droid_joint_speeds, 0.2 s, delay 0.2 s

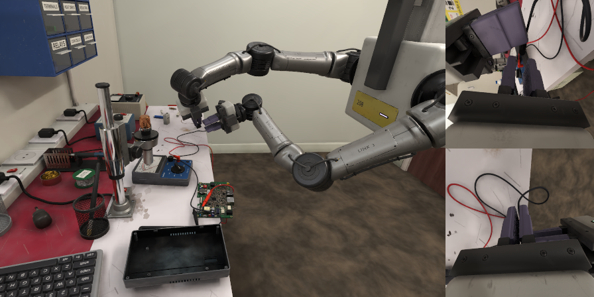R joints 94 8 -108 50 -90 107 113, 645 -150 95, -19 -48 -86, -92 -21 32, 5. L joints 47 -11 -59 82 -32 -90 152, 606 -106 91, 92 22 -31, -32 0 -95, 16. Torso joints 182. Base. Camera 671 746 438, -13 -88 -45, -99 12 5

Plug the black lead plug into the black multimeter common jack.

[0.00, -0.01, 0.00, -0.02, 0.00, 0.00, -0.02, 1.00, 0.03, -0.01, 0.04, -0.12, 0.01, 0.11, 0.03, 0.83, 0.000, 0.000, 0.000, 0.00]
